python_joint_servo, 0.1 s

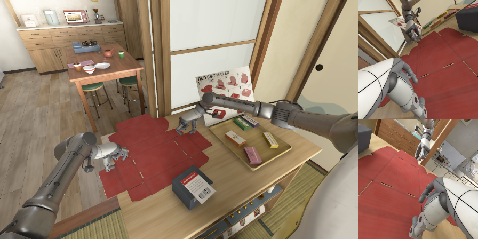R joints 46 42 -44 79 93 -58 -48, 700 -180 31, 2 14 -99, 27 95 14, 23, tips 15 23 122, 17 79 124, 6 47 80, -11 43 72. L joints 46 43 -43 80 94 -59 -50, 697 192 31, 3 -15 -99, -26 95 -15, 24, tips 15 -23 122, 17 -79 123, 6 -47 80, -11 -43 72. Torso joints 705. Base. Camera 130 242 667, 66 -44 -60, -54 -84 1
right.servo_j([0.810, 0.735, -0.774, 1.386, 1.626, -1.014, -0.832])
right.gripper.move(0.023)
right.move_thumb(0.015, 0.023, 0.122)
right.move_index(0.017, 0.079, 0.124)
right.move_middle(0.006, 0.047, 0.080)
right.move_ring(-0.011, 0.043, 0.072)
left.servo_j([0.795, 0.753, -0.757, 1.390, 1.647, -1.023, -0.865])
left.gripper.move(0.024)
left.move_thumb(0.015, -0.023, 0.122)
left.move_index(0.017, -0.079, 0.123)
left.move_middle(0.006, -0.047, 0.080)
left.move_ring(-0.011, -0.043, 0.072)
torso.move(0.705)
base.move(0.000, 0.000, 0.000)

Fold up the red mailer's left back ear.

right.servo_j([0.903, 0.639, -0.765, 1.147, 1.637, -1.032, -0.926])
right.move_thumb(0.015, 0.024, 0.122)
right.move_ring(-0.010, 0.043, 0.071)
left.servo_j([0.886, 0.660, -0.751, 1.164, 1.642, -1.035, -0.927])
left.move_index(0.016, -0.079, 0.123)
left.move_ring(-0.010, -0.043, 0.071)
